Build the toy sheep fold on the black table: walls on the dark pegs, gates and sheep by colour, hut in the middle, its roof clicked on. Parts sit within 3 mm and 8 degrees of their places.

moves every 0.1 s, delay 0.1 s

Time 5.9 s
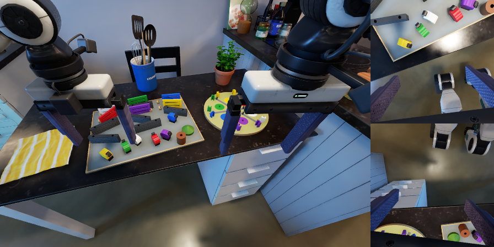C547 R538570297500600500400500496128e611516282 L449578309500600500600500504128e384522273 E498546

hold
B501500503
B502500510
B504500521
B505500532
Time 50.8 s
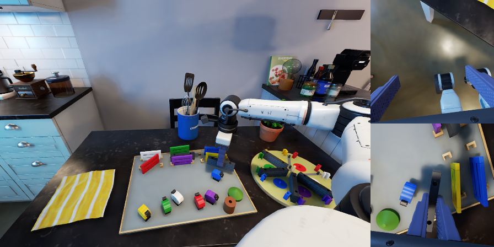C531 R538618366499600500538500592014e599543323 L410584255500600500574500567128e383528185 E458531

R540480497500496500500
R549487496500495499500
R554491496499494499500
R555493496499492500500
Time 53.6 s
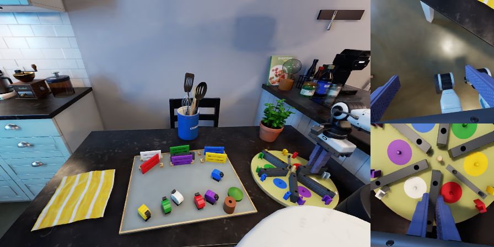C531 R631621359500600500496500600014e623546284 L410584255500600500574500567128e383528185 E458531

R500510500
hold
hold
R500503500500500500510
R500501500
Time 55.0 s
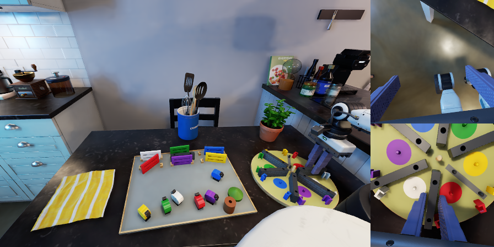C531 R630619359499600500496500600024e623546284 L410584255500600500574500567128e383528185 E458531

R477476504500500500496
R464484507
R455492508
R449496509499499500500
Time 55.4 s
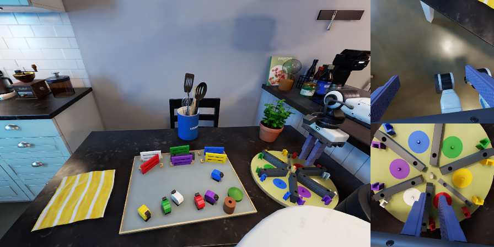C531 R618611361500600501496499600021e623545285 L410585255500600500574500567128e383528185 E458531

R448498509e494502517
R448499509500499500500
R449499509
R449499509500499501500
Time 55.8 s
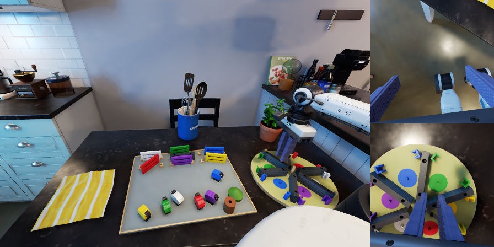C531 R596610365501600500494500600020e621544293 L410584255500600500574500567128e383528185 E458531

R448499510500498501500
R448499510
R449499509500499501500
R449499509500498501500
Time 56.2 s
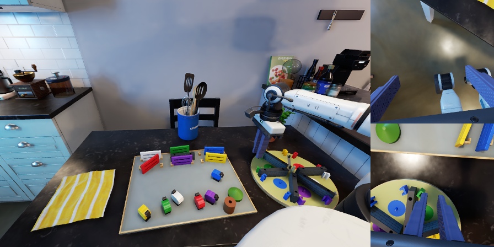C531 R576610369500600500493500600020e615543305 L410584255500600500574500567128e383528185 E458531

R448499509
R448499510500499500500
R449499510501499500500
R449499509501498501500
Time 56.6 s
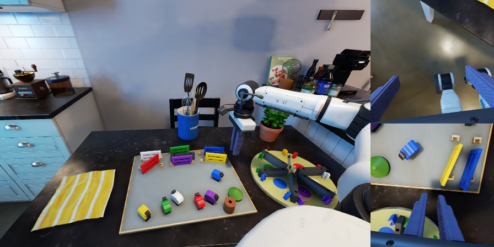C531 R550609373500600499491501600020e604542318 L410584255500600500574500567128e383528185 E458531

R449499509
R449499509500499500500e463496526 Le500501500
R448499509500499500500
R448498510
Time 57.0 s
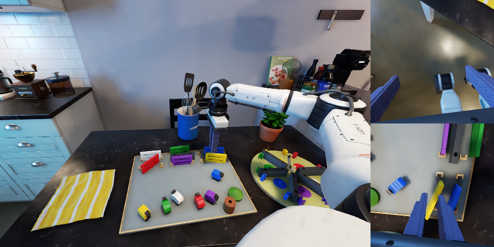C531 R527609377500600500489500599020e589541330 L410584255500600500574500567128e383528185 E458531

R450501509500499500500
R453505509
R458509508501499501500
R470514505
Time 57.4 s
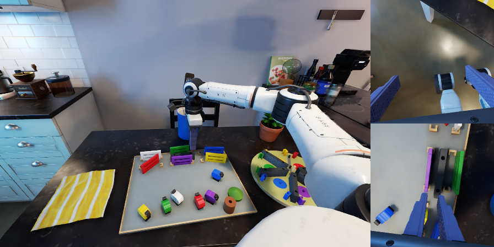C531 R506610381500600499487501599020e570541338 L410584255500600500574500567128e383528185 E458531

R483516503
R493511502
hold
hold
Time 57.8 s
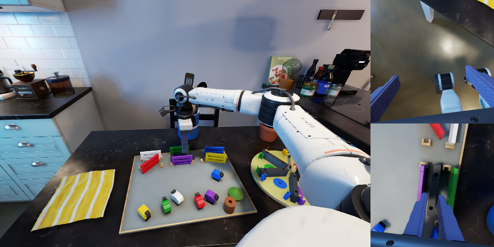C531 R499615382500600500487500599020e562543340 L410584255500600500574500567128e383528185 E458531

hold
hold
R500504501
R500508501
R500514500
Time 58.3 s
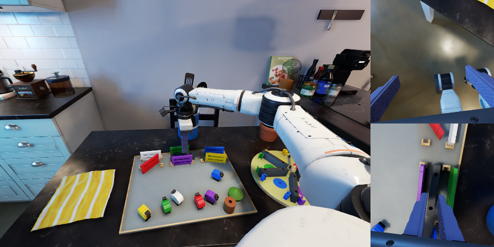C531 R499616382500600500487500599020e562543340 L410584255500600500574500567128e383528185 E458531

R500518500
R500519500
R500517500
R501511500
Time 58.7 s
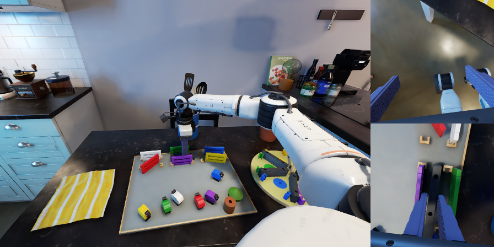C531 R499623382500600500487500599020e561546340 L410584255500600500574500567128e383528185 E458531

hold
R500500500
R500500500500500500480
hold
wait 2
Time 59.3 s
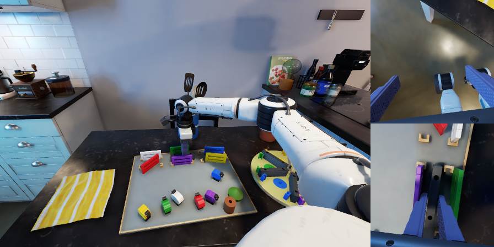C531 R499625382500600500487500599020e561547340 L410584255500600500574500567128e383528185 E458531

hold
hold
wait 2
R500486500
R500472500
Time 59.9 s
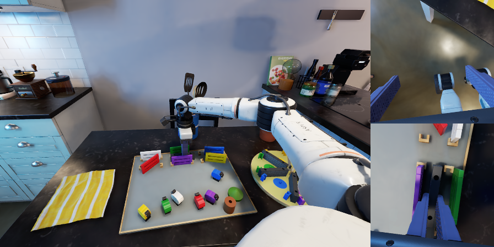C531 R499625382500600500487500599014e561547340 L410584255500600500574500567128e383528185 E458531

R503464499500502500500
R509464499500504500500e509484498 Le500500500
R522472498500511500500
R536482497499518500500
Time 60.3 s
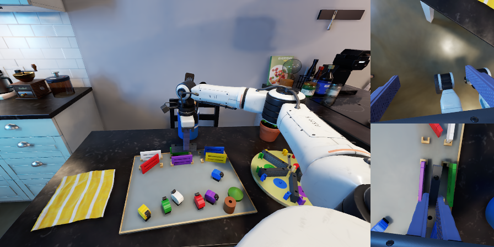C531 R502610382499600501492499600014e564541340 L410584255500600500574500567128e383528185 E458531

R546491497499523500500
R550497497499525500500
R551500496500526499500
R552500496500527499500
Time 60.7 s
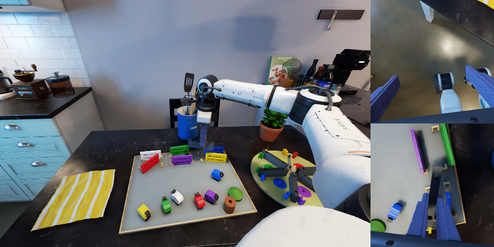C531 R522606380499600500527500596014e580540335 L410584255500600500574500567128e383528185 E458531

R552500496500528500500
R552500496500528500500
R552501496499527500500
R552501496499527500500
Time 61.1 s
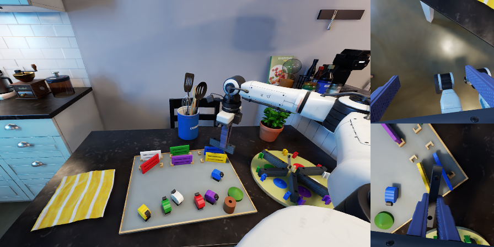C531 R545606379499600501565500576014e596541325 L410584255500600500574500567128e383528185 E458531

R552500496500528499500
R551500496500528499500
R551500496500528500500
R552500496500528500500
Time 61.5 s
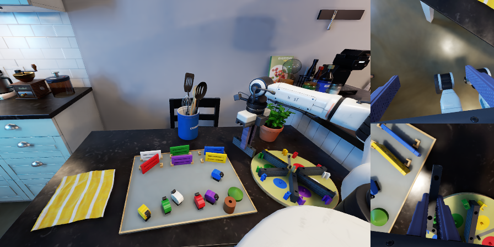C531 R568607377500600500591500542014e607542315 L410584255500600500574500567128e383528185 E458531

R552500496500527499500e514504479
R552501496500527499500e512504480
R552501497500527500500e510504484
R552501496500527500500
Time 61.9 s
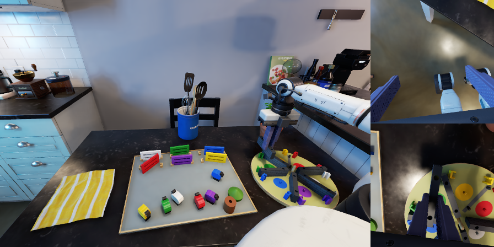C531 R591607375500600500600500501014e615544305 L410584255500600500574500567128e383528185 E458531

R551503496500526499500
R548505496500525499500
R541512497500521499500
R531519498500515499500
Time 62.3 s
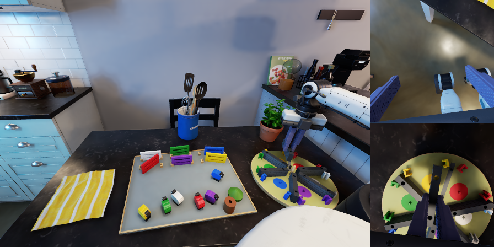C531 R613609374500600500593500463014e618544299 L410584255500600500574500567128e383528185 E458531

R516523499500508500500e500504500
R505522500e500504499
R500513501e500501499
Re500500499
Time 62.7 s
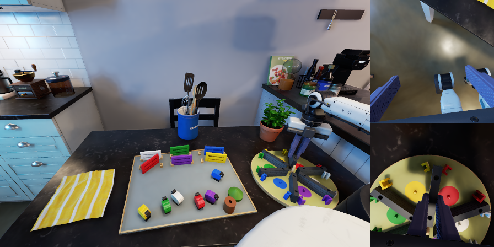C531 R619618373500600500588500453014e618545298 L410584254500600500574500567128e383528185 E458531

hold
hold
R500501500
R500504500
R500506500
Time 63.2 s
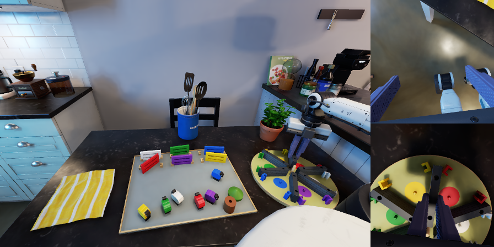C531 R619618374500600500589500454014e618544299 L410584255500600500574500567128e383528185 E458531

R500508500
R500512500
R500514500
R500510499
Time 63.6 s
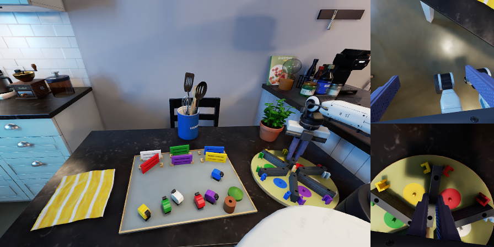C531 R619622374500600500589500454014e618545299 L410584255500600500574500567128e383528185 E458531

R500506500
hold
hold
R500503500500500500510
R500501500
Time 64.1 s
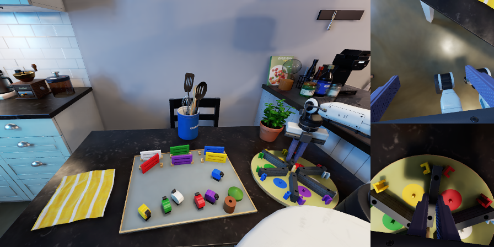C531 R619623374500600500589500454014e618545300 L410584255500600500574500567128e383528185 E458531

hold
R500500500
hold
hold
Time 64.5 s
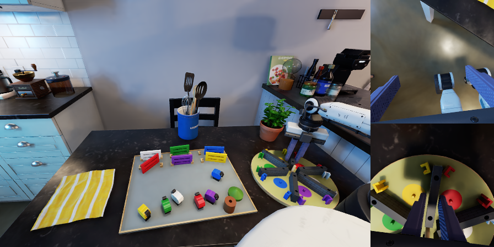C531 R619623374500600500589500454024e618544299 L410584255500600500574500567128e383528185 E458531

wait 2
R500487500
R497475500500502500500
R487474500500506500500e500501500
R474478502500510500500e499503502
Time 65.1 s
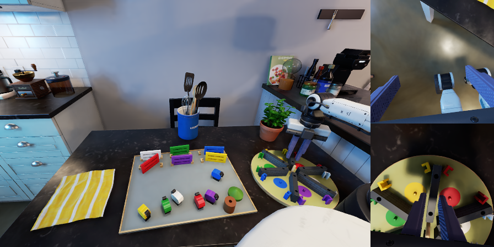C531 R619617374500600500588500453024e618544299 L410584255500600500574500567128e383528185 E458531

R463485503500514500500
R458491503500517499500
R455495503500518500500
R454498503500518501500
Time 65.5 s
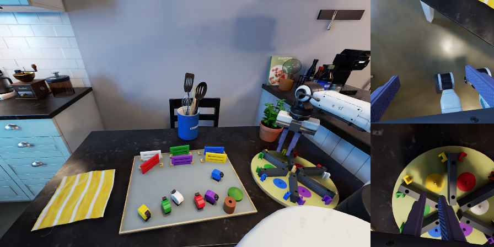C531 R606611374500600501579500439024e617545300 L410584254500600500574500567128e383528185 E458531

R455498503499519501500
R455498503499519500500
R454498503500518500500
R454498503500518501500
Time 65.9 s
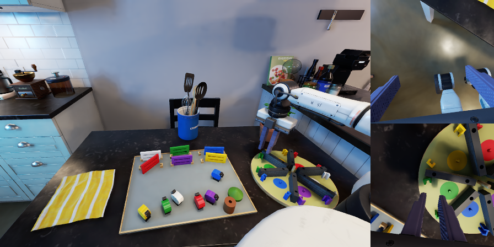C531 R584610376501600500556500417024e613543307 L410584255500600500574500567128e383528185 E458531

R455498503500519501500
R455498503500519500500
R455498503500518500500
R455498503500518500500
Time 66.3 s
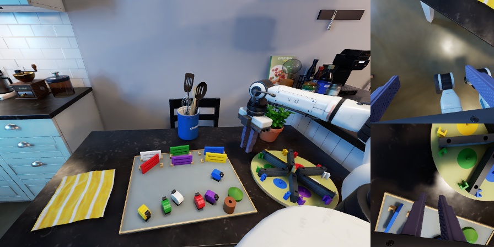C531 R564609377501600500531500405024e607542315 L410584255500600500574500567128e383528185 E458531

R455498504500519501500
R455499504500518501500
R457503503500517500500
R461508502500516500500e476497517 Le500500500
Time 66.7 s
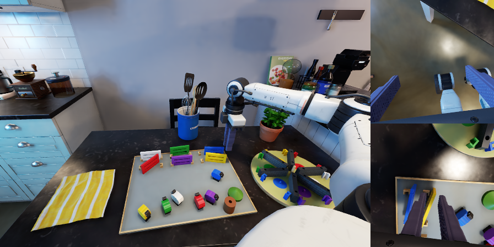C531 R544608379500600500504500400024e596542325 L410584255500600500574500567128e383528185 E458531

R472514502500512501500e483497510
R483516501501507501500
R493511501
hold
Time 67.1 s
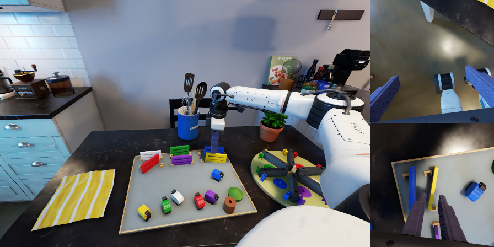C531 R531613379500600500485500401024e588541331 L410584255500600500574500567128e383528185 E458531

R500500500500500500500
hold
R500501500
R501509500
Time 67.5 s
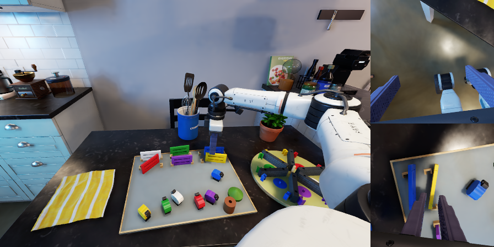C531 R530614379500600500485500401024e588541331 L410584255500600500574500567128e383528185 E458531

R501518501
R501519501
R500515500
R500508500
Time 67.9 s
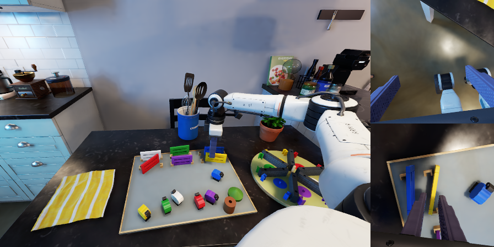C531 R531620379500600500485500401024e587542331 L410584255500600500574500567128e383528185 E458531

R500503500
hold
R500500499500500500476
hold
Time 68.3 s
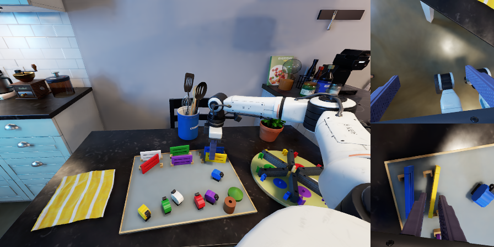C531 R531623379500600500485500401024e587543331 L410584255500600500574500567128e383528185 E458531

hold
hold
hold
hold
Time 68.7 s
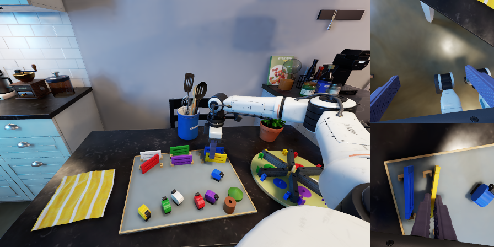C531 R531622379500600500485500401007e587543331 L410584255500600500574500567128e383528185 E458531

hold
hold
R501488500
R504476501500500501500
R515473502500500502500
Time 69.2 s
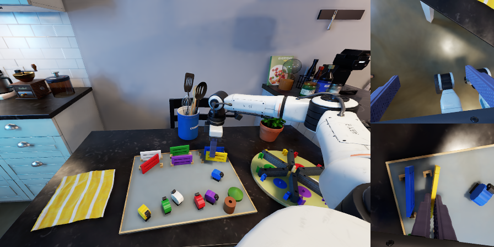C531 R531619379500600500485500401006e588542331 L410584254500600500574500567128e383528185 E458531

R528477503499499502500
R540483505499498501500
R548488506500497501500
R551491506500496501500
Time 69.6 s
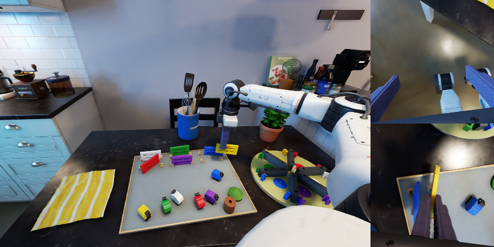C531 R545610381497600500487499401006e595541326 L410584255500600500574500567128e383528185 E458531

R552492506500495501500
R552494506500495500500
R552494506501495500500
R552494506501495501500
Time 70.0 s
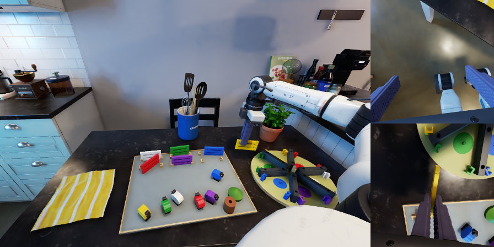C531 R565607384496600499494499400006e604542318 L410584255500600500574500567128e383528185 E458531

R552493505500495501500
R552494506500496501500
R551496506500496500500
R547502505500497500500
